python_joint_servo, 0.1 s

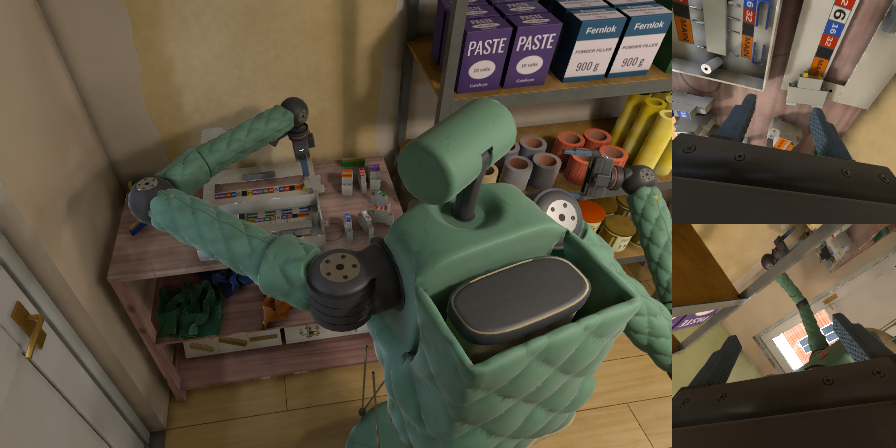R joints -48 29 69 134 -30 76 -132, 281 -517 272, 50 86 5, -31 23 -92, 110. L joints 87 39 -88 105 91 -86 143, 752 89 151, -2 -9 -100, 98 -22 0, 64. Torso joints 688. Base. Camera -461 454 1139, 66 -26 -71, -38 -92 -2
right.servo_j([-0.831, 0.509, 1.200, 2.336, -0.518, 1.328, -2.303])
right.gripper.move(0.110)
left.servo_j([1.522, 0.675, -1.538, 1.831, 1.584, -1.506, 2.500])
left.gripper.move(0.064)
torso.move(0.688)
base.move(0.000, 0.000, 0.000)

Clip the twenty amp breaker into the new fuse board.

left.servo_j([1.444, 0.721, -1.454, 1.801, 1.678, -1.380, 2.431])
